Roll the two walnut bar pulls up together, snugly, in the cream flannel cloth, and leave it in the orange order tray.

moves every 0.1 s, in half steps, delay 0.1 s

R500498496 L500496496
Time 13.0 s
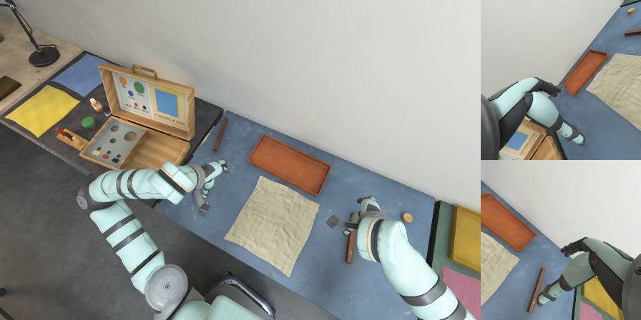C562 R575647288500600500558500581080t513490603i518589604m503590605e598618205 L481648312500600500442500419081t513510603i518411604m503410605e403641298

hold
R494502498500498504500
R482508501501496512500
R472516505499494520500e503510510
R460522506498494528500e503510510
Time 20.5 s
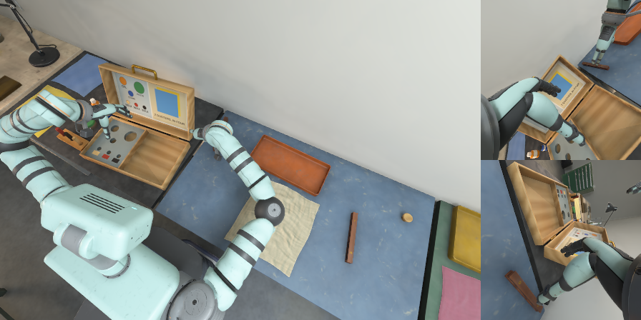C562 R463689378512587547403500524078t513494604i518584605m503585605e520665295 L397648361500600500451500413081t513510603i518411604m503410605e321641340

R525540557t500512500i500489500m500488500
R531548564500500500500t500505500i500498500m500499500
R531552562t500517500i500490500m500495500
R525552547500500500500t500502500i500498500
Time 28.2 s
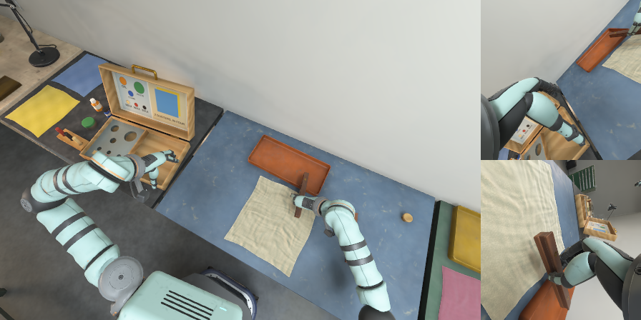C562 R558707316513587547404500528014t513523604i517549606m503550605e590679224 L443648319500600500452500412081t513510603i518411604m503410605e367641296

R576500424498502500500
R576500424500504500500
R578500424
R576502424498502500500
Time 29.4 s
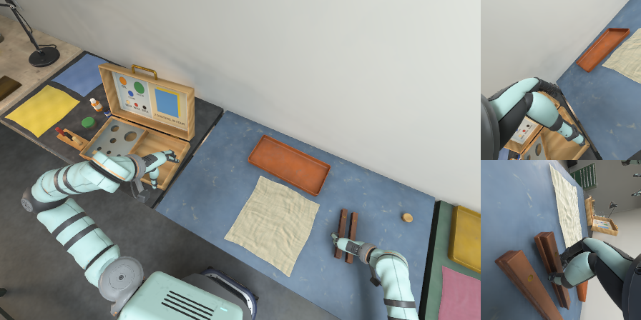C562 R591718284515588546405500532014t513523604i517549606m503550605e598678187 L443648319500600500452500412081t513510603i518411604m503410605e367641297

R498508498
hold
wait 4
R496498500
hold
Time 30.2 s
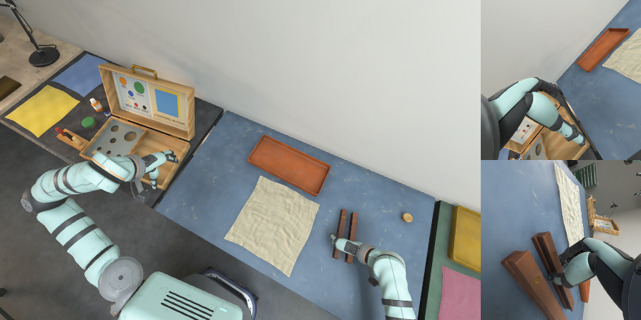C562 R591720284515588546405500532013t513523604i517549606m503550605e597680188 L443648319500600500452500412081t513510603i518411604m503410605e367641297

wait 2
R500500498t500511497i500492497m501497498
Rt500501500i500499500m500499500
R498498498t500499500i500501500m500501500
R498494498t500499500i500502500m500502500
R500490498t500499500i500502500m500503500
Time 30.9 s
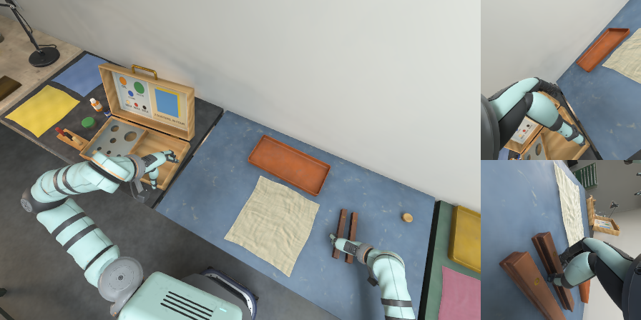C562 R590720285515588546405500532017t513521605i517551606m503551605e597680188 L443648319500600500452500412081t513510603i518411604m503410605e367641297

R500486498t500498500i500503500m500503500
R500478498t500492499i500510499m500509500
R500470500498500500500t500488499i500515499m500514500
R502472502496500502500t500485500i501518500m500516501
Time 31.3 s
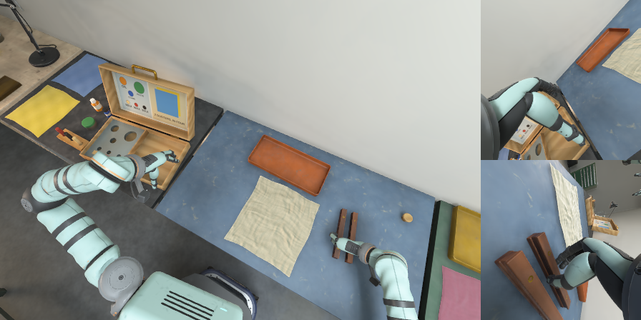C562 R591716285515588545405500532032t513515604i517560605m503559605e598678188 L443648319500600500452500412081t513510603i518411604m503410605e367641297

R508478506492500502500t500483500i501519500m500519500
R514488507488500505500t501485501i501518500m500519500
R517494509484500505500t500484499i500516500m501518500
R519496511482500505500t500491499
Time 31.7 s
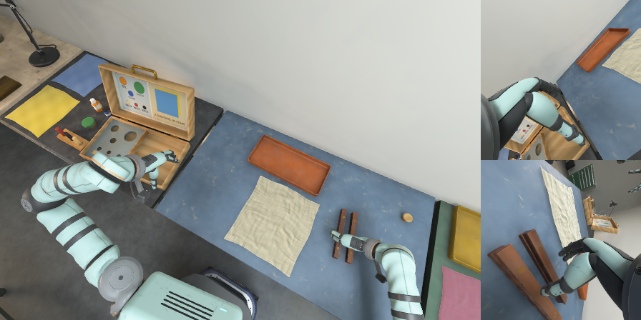C562 R593714286512591539405499532069t513498605i518580606m503579606e598677192 L443648319500600500452500412081t513510603i518411604m503410605e367641297

R517494511484500505500
R517496509486500505500i500502500
R514502507486500503500
R508508504490500503500
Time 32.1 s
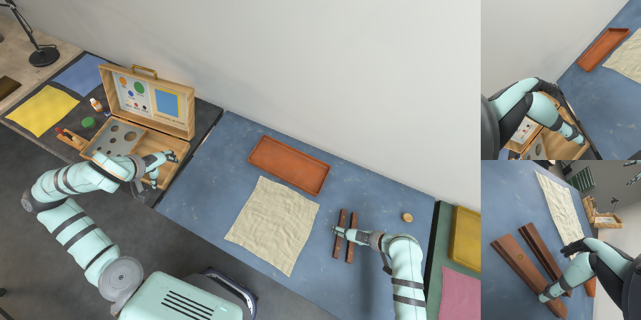C562 R597714288508596526405500531080t513491604i518588605m504588606e597676203 L443648319500600500452500412081t513510603i518411604m503410605e367641297

R504514502
R502520500498500500500
R500520498
R498514498
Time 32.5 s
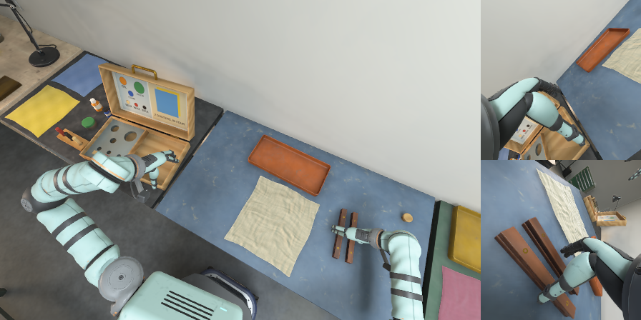C562 R598718289507597524405500531080t513491604i518588605m504588606e597677205 L443648319500600500452500412081t513510603i518411604m503410605e367641297

R498508498
hold
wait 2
R500498498t500508501i500495501m500496500 L500498498t500495501i500505501m500506500
R500500498t500513501i500489501m500490500 L500500498t500489501i500511501m500511500
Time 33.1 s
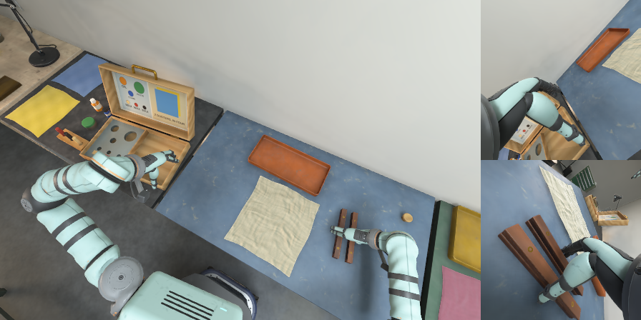C562 R598720289508597524405500531080t513492604i518588605m504588606e596679204 L443648319500600500452500412081t513510603i518411604m503411605e367641297

Rt500513500i500488500m500489499 L502500500i500512501m500512500
Rt500510499i500490499m500489499 L502502500500502500500t500488500i500512500m500512500
Rt500510500i500491500m500489500 L506506502500504500500t500488500i500511500m500512500
Rt500513500i500488500m500488500 L510512505500504500500t500488500i500511500m500512500
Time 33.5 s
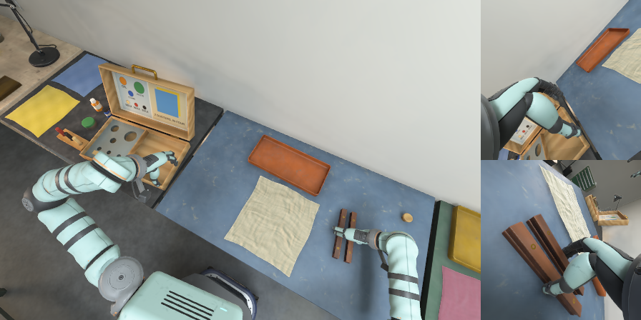C562 R598721289508597524405500531058t513505605i518575605m504576605e596679204 L444648319500600500451500413063t513499605i518424606m503423605e367641297

Rt500515500i500488500m500488500 L514514507500506500500t500487500i500511500m500512500
Ri500489500m500488500 L514514505500506500500t500496500i500502500m500501500
Rt500502500i500498500m500499500 L514514505500506500500t501485498i500509499m500504499
R498496498t501512497i500492498m500497499 L514514505500506500500t500499500i500504500m500504500
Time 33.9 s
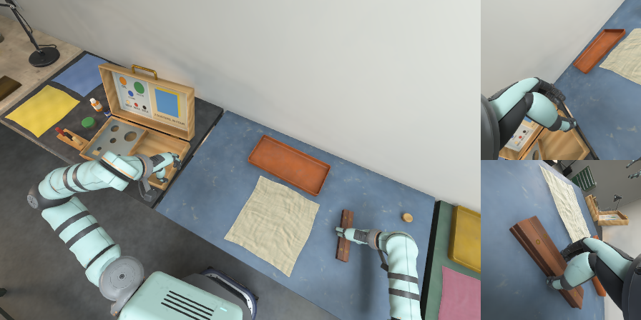C562 R598721289508597524405500531035t513516605i518563606m504563606e596679204 L447652321500600500447499415039t513486605i518435606m504435605e369643300

Rt502526492i500484495m500494497 L514516507502504500500t500497500m500505500
Rt504534486i499478493m500489496 L514516507502504498500t500498500i500503500m500501500
Rt503533487i499478493 L514514505500506498500t501484496i500511497m500504498
Rt504534486i499475492m500487496 L512514505500506500500t499500500i500499500m500501500
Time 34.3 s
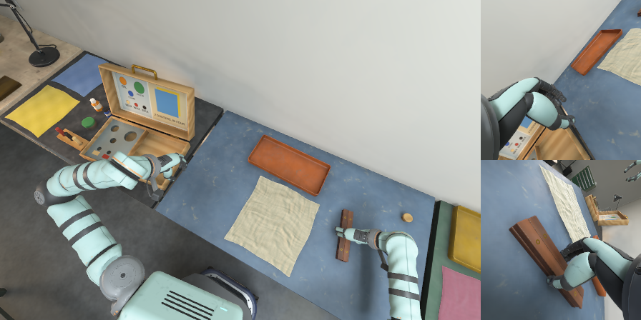C562 R598721289508597524405500531032t513518604i517563605m504564605e596679204 L451656323500600500444500417028t513480604i518441605m504439605e371646302

L514514505500506500500t499504501
L514516507500506500500i500494501
R498490498t503534486 L514514507500506500500
R498480498 L514514505500506500500
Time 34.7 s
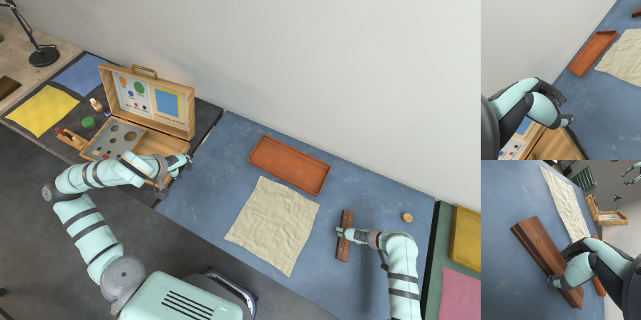C562 R598721289508597524405500531032t513518604i517563605m504563605e596679204 L454660325500600500441500419028t512480604i518440605m504440605e373648305

R498468498500502500500 L512514505500504500500
R494458498500504500500 L512514505500504500500
R486462501500510500500 L514514507502506500500
R476472505500518500500 L514516507502506498500
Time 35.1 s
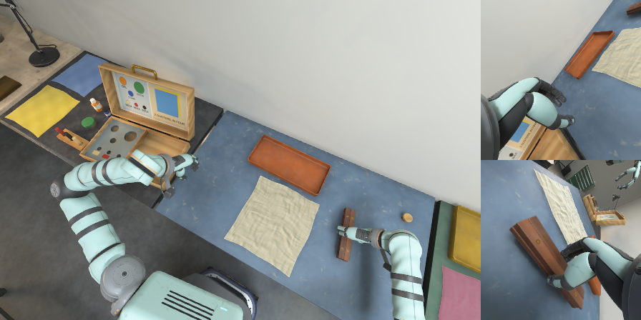C562 R597714289508597523406500534032t513518604i517563605m504563605e597675203 L458664327499600500437499422029t512481605i518440605m504440605e376651308

R464484510500526500500e503484488 L514516507500506498500
R458492510500532500500 L514514505500506500500
R454494510500534500500 L514514505500506500500
R452496511500534500500 L514514507
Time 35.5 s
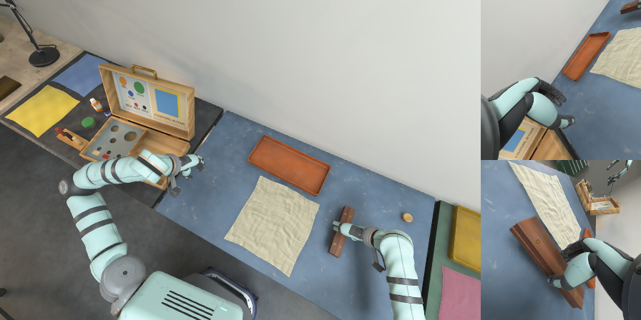C562 R590712291513597521415500553032t513518604i517563605m504563605e598672200 L462668328500600500434500425029t512481605i518440605m504440605e378655311

R453496513502536500500 L512514507500504500500
R451498513502536500500 L512516505502506500500
R450498511500534502500 L514516505502506500500
R452496511500534502500 L514514507500506500500
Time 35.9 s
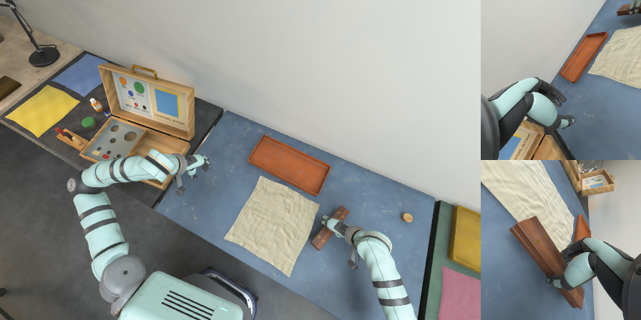C562 R581712294518597517430501572032t513518604i517563605m504563605e598670199 L465672330500600500431500427029t512481605i518440605m504440605e380658312

R455496512500536500500 L514514505500506500500
R453496513500536500500 L514514505500506500500
R453498513500534500500 L514514507500506498500e517528511
R453498513502536502500 L514514507e519528511
